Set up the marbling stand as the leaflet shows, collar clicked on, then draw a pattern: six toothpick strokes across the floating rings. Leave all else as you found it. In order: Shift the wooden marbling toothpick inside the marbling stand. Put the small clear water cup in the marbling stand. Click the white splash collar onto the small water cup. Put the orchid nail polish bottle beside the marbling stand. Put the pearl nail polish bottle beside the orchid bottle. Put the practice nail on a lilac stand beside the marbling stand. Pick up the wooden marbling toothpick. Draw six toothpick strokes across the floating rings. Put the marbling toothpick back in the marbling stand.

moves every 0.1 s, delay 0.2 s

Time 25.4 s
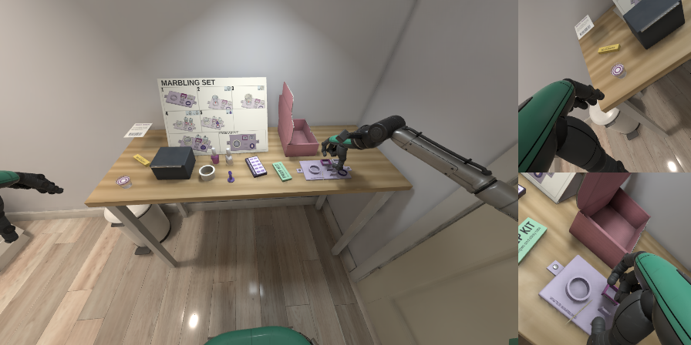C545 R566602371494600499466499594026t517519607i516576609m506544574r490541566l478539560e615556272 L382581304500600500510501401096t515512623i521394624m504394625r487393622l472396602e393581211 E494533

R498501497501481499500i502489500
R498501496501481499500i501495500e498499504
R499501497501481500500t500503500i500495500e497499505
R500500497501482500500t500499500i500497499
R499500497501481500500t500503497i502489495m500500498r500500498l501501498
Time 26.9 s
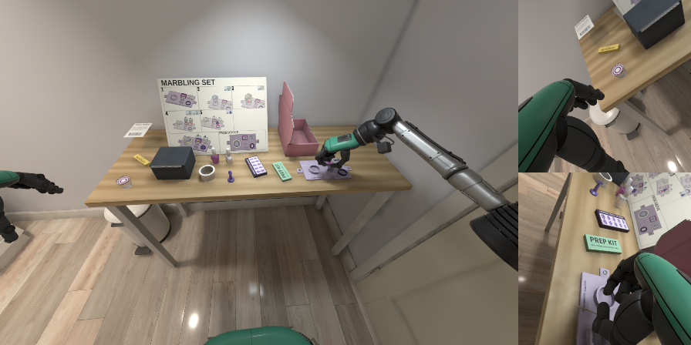C545 R565606367497600500402497522003t517534606i518560608m506544575r490540566l478539560e604559283 L382581304500600500510501401096t515512623i521394624m504394625r487393622l472396602e393581211 E494533

R500519500
R501514500
hold
R500500500
hold
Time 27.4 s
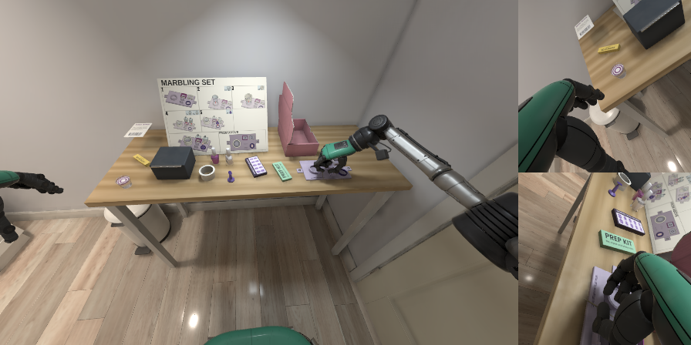C545 R565612367497600501401497514003t517534606i518560608m506544575r490540566l478539560e601560284 L382581304500600500510500401096t515512623i521394624m504394625r487393622l472396602e393581211 E494533

hold
R500502499500502500500
R501504499500503501500
R501509499
R501512500500501500500
R500512500
R500509500
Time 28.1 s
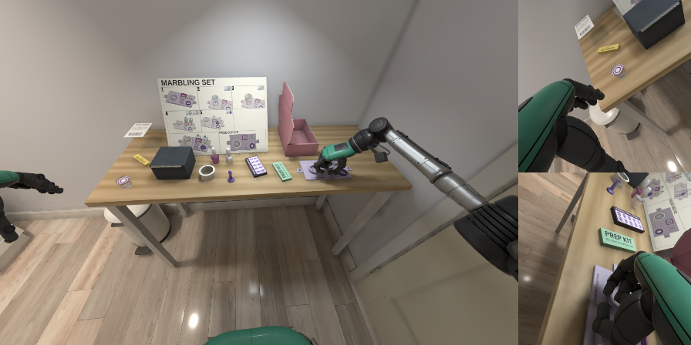C545 R565615366497600501401496517003t517534606i518560608m506544575r490540566l478539560e601562284 L382581304500600501510501401096t515512623i521394624m504394625r487393622l472396602e393581211 E494533

R500507500
R500506500
R500504500
hold
hold
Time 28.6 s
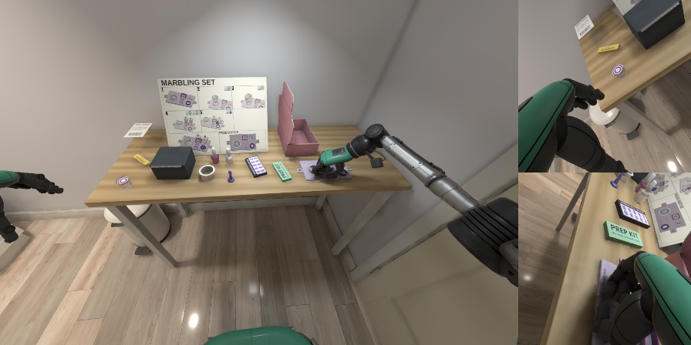C545 R565619366497600500401497517003t517534606i518560608m506544575r490540566l478539560e600563284 L382581304500600500510501401096t515512623i521394624m504394625r487393622l472396602e393581211 E494533

Rt500499500
hold
hold
R500501499
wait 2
Rt500502501i500498501
Rt500504500i500495500
hold
Rt500503500i500495500
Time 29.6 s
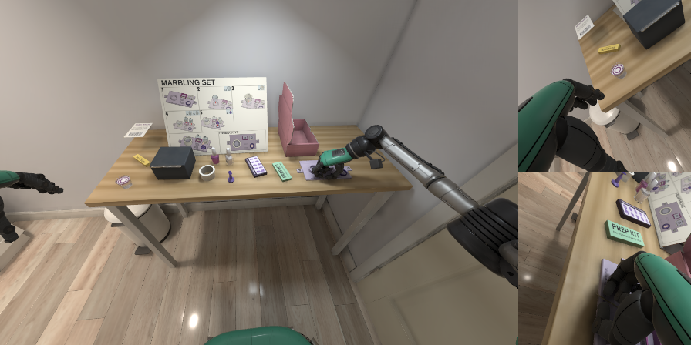C545 R565619366497600501401497517000t517535606i518558608m506543575r490540566l478539560e600563284 L382581304500600501510501401096t515512623i521394624m504394625r487393622l472396602e393581211 E494533

Ri500496500
Ri500496500
Rt500502500
Rt500503500i500498500
Rt500504500
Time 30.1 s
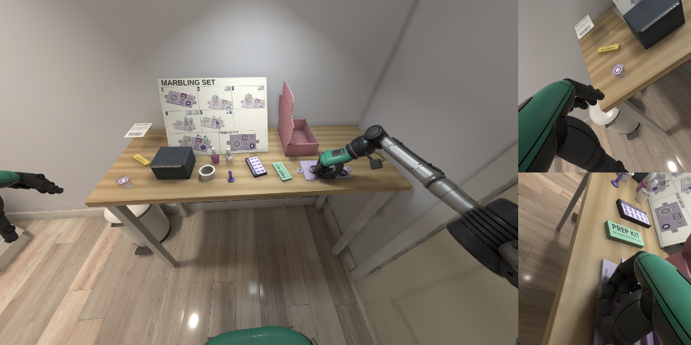C545 R565619366497600501402497517000t517539606i519553607m506543574r490540566l478539560e600563284 L382581304500600501510501401096t515512623i521394624m504394625r487393622l472396602e393581211 E494533

Rt500499500i500500501
Rt501502499i501497499m500500499r500500499l501500499
Rt501504497i501495497m500500497r500500497l501500497
R501500500
Rm500500497r500500497l501500497
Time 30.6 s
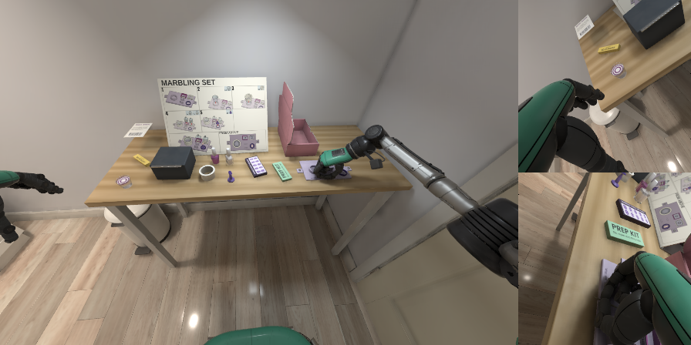C545 R565619366497600501402497517000t517539606i519552608m506543573r490540565l479539558e600563284 L382581304500600500510501401096t515512623i521394624m504394625r487393622l472396602e393581211 E494533

Rm500500497r500500497
R500501500i501496498m500500497r500500497l500500498
hold
Ri500497499m500500497r500500497l500500498
hold
